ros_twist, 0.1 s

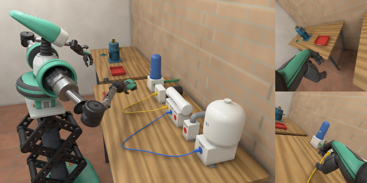R 502 -139 123, 37 38 -85, 84 25 48, 30, tips 15 24 124, 24 69 125, 6 70 125, -10 40 66, -21 39 60. L 423 425 150, 8 -12 -99, -82 -57 0, 30, tips 15 -24 124, 24 -69 125, 6 -69 125, -10 -40 66, -21 -39 60. Base. Camera -134 -1327 793, 45 77 -45, 86 -51 -1

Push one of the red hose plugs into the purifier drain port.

right_twist: {linear: {x: -0.042, y: 0.070, z: -0.037}, angular: {x: 0.30, y: 0.51, z: -0.16}}
right_gripper: {position: 0.030}
right_thumb: {thumb_x: 0.000, thumb_y: 0.000, thumb_z: 0.000}
right_index: {index_x: 0.000, index_y: 0.000, index_z: 0.000}
right_middle: {middle_x: 0.000, middle_y: 0.000, middle_z: 0.000}
right_ring: {ring_x: 0.000, ring_y: 0.000, ring_z: 0.000}
right_little: {little_x: 0.000, little_y: 0.000, little_z: 0.000}
left_twist: {linear: {x: 0.000, y: 0.000, z: 0.000}, angular: {x: 0.00, y: 0.00, z: 0.00}}
left_gripper: {position: 0.030}
left_thumb: {thumb_x: 0.000, thumb_y: 0.000, thumb_z: 0.000}
left_index: {index_x: 0.000, index_y: 0.000, index_z: 0.000}
left_middle: {middle_x: 0.000, middle_y: 0.000, middle_z: 0.000}
left_ring: {ring_x: 0.000, ring_y: 0.000, ring_z: 0.000}
left_little: {little_x: 0.000, little_y: 0.000, little_z: 0.000}
cmd_vel: {linear: {x: 0.000, y: 0.000}, angular: {z: 0.00}}
